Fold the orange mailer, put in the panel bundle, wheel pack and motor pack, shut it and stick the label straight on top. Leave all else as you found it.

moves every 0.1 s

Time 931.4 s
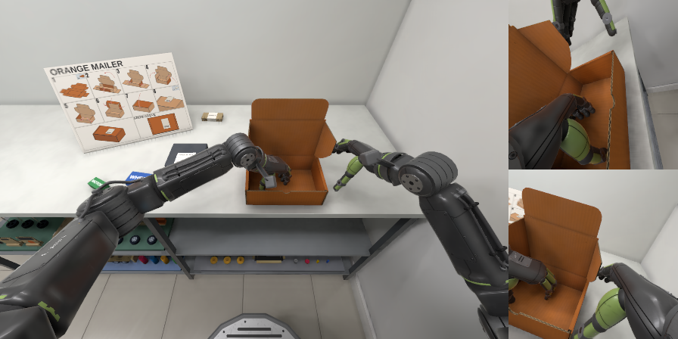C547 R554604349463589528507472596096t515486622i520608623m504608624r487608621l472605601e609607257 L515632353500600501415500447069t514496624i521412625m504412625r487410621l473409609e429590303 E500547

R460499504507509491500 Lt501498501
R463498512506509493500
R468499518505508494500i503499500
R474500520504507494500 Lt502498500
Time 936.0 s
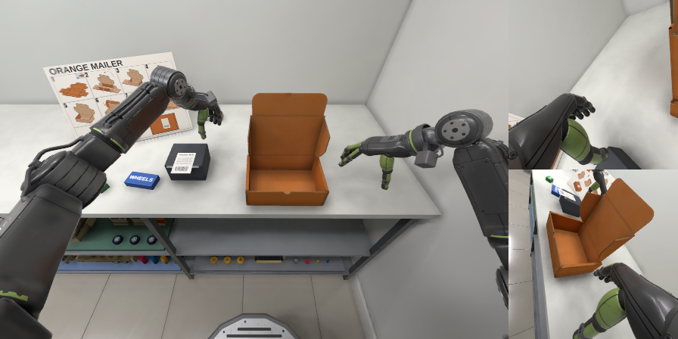C547 R575606344500600500430500571096t515486622i521607624m504608624r487608621l472605601e614594267 L461605396501600500461500408070t515496624i521411625m504410625r487410621l473409609e419570307 E500547

hold
L498499500
hold
hold
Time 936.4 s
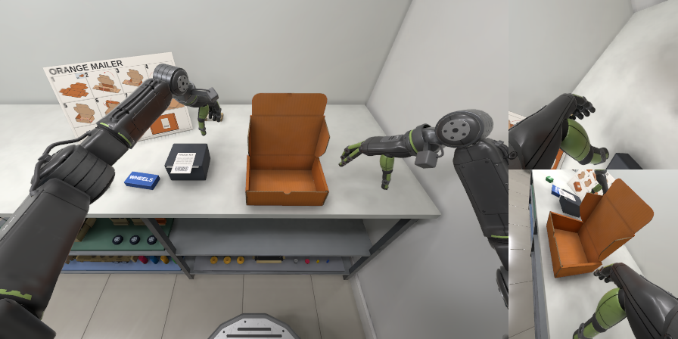C547 R575606344500600500430500571096t515486622i521607624m504608624r487608621l472605601e614595268 L461605399500600500462500407070t515496624i521411625m504410625r487410621l473409609e421569308 E500547

hold
hold
L500499498
hold
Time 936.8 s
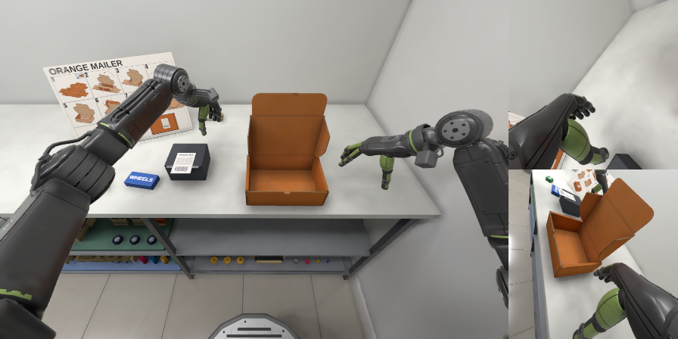C547 R575606344500600500430500571096t515486622i521607624m504608624r487608621l472605601e614594267 L461605399500600501462500407070t515496624i521411625m504410625r487410621l473409609e421569308 E500547

hold
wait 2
R498499500 L498499498 B500500499
R497499500 L497498498500499500500 B500500498
R497499500500499500500 L495498498 B501501496
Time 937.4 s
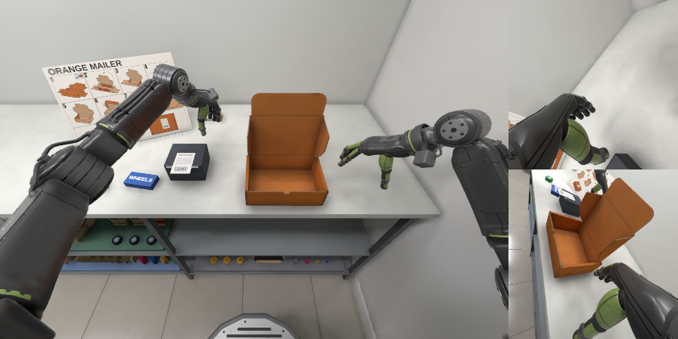C547 R574606345500600500429500571096t515486622i521607624m504608624r487608621l472605601e614595268 L460605398500600500463500407070t515496624i521411625m504410625r487410621l473409609e421569308 E500547

R496498501 L494499497500499500500 B501501495
R494498502500499499500 L492500496500499499500 B501501494
R494499502500498499500 L491499496500498499500 B501501494
R494499501501498500500 L491498495500498500500 B501501492
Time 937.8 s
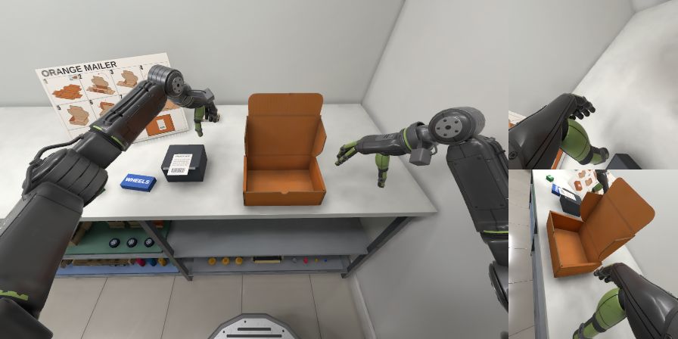C547 R573606346500600500428500569096t515486622i521607624m504608624r487608621l472605601e613595270 L457605397500600500465501406070t515496624i521411625m504410625r487410621l473409609e418570306 E500547

R493499502500498501500 L490499495 B501501491
R492499503500498500500 L489499495500498500500 B501501490
R491498503500498500500 L487499494 B501502489
R490498503500498500500 L486499493500498500500 B501502488
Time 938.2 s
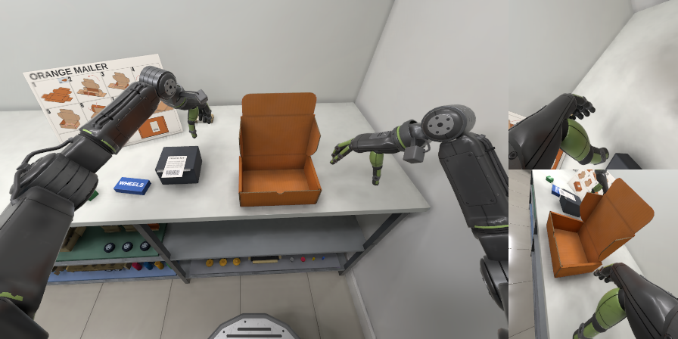C547 R569606347500600500426500567096t515486622i521607624m504608624r487608621l472605601e611595273 L452605395500600500468500405070t515496624i521411625m504410625r487410621l473409609e414571304 E500547

R489499504500497500500 L485499493500497500500 B502502487
R489499504501497500500 L484499493500497500500 B502502486
R489499504501497500500 L484499492500497500500 B502502485
R488499504500497500500 L483499491500496500500 B502502484
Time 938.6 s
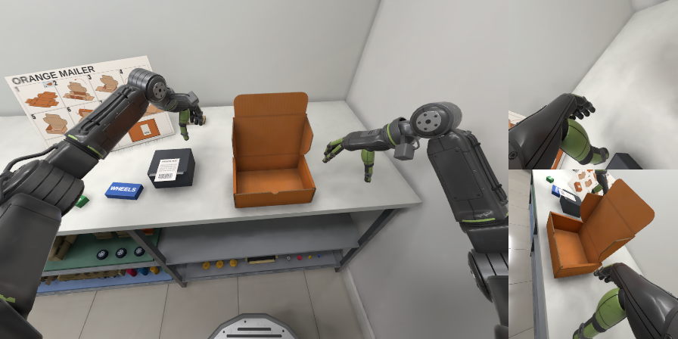C547 R564606350500600500423500563096t515486622i521607624m504608624r487608621l472605601e608595276 L446605392500600500472500404070t515496624i521411625m504410625r487410621l473409609e408572301 E500547

R487499504500497500500 L482498490500496500500 B502502483
R486498505500496500500 L481499489500497500500 B502503482
R486499504500496500500 L481499489500497500500e484499490 B503503482
R485498504500496500500 L480499489500496500500 B503503481
